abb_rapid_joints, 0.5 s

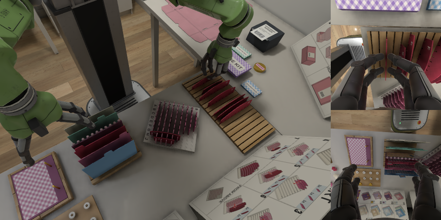R joints 19 -26 86 48 127 138 19, 453 -323 230, 0 0 -100, 0 100 0, 126, tips 18 -74 147, 18 74 147, -18 74 147, -18 -74 147. L joints 12 -14 40 67 45 -117 -157, 447 248 61, -1 -11 -99, 100 -9 0, 6, tips 19 11 147, 18 -11 146, -18 -11 146, -18 11 147. Torso joints 838. Base. Camera 737 -251 654, -38 35 -86, 62 78 4
T_ROB_R: MoveAbsJ [18.6,-25.9,86.2,47.8,127.2,138.5,18.6], vmax, fine, tool0;
T_ROB_R: g_MoveTo 126.1;
T_ROB_R: Set_thumb [18.4,-73.8,146.7];
T_ROB_R: Set_index [18.4,73.7,146.7];
T_ROB_R: Set_middle [-18.4,73.7,146.7];
T_ROB_R: Set_ring [-18.4,-73.7,146.7];
T_ROB_L: MoveAbsJ [11.9,-13.5,40.2,67.2,45.4,-117.4,-157.0], vmax, fine, tool0;
T_ROB_L: g_MoveTo 5.7;
T_ROB_L: Set_thumb [18.6,10.6,146.7];
T_ROB_L: Set_index [18.4,-11.1,146.5];
T_ROB_L: Set_middle [-18.4,-11.2,146.5];
T_ROB_L: Set_ring [-18.4,10.9,146.6];
Set_torso [838.5];
Set_base [0.0,0.0,0.0];

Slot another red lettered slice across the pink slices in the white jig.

T_ROB_L: MoveAbsJ [11.7,-12.4,38.2,66.3,43.8,-114.4,-158.6], vmax, fine, tool0;
T_ROB_L: g_MoveTo 5.8;
T_ROB_L: Set_thumb [18.6,10.8,146.8];
T_ROB_L: Set_index [18.4,-10.8,146.8];
T_ROB_L: Set_middle [-18.4,-11.0,146.8];
T_ROB_L: Set_ring [-18.4,11.0,147.0];
